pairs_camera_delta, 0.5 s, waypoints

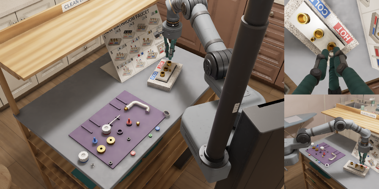R 152 -212 1599, 0 72 69, -91 -28 29, 14. Base. Camera 1072, 0 -72 -70

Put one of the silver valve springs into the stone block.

position x=+0 y=+19 z=+18 grip=-14 | base forward=+0 left=+0 turn_left=+0.0
